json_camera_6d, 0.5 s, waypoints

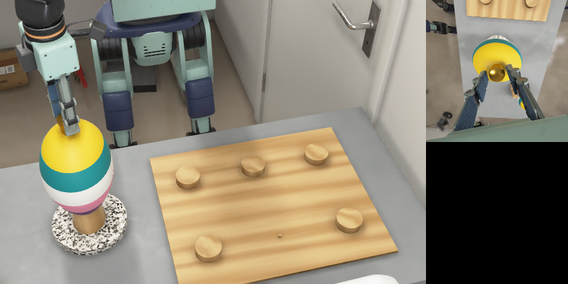R -265 -48 1087, -1 70 72, 54 61 -58, 44. Base. Camera 1065, 0 -70 -71
{"arm": {"position": [-0.265, -0.048, 1.087], "rotation": [0.842, -0.380, 0.382, 0.539, 0.608, -0.583], "gripper": 0.044}, "base": [0.000, 0.000, 0.000]}

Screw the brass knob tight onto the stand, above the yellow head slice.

{"arm": {"position": [-0.265, -0.048, 1.087], "rotation": [0.845, -0.377, 0.379, 0.534, 0.610, -0.585], "gripper": 0.004}, "base": [0.000, 0.000, 0.000]}
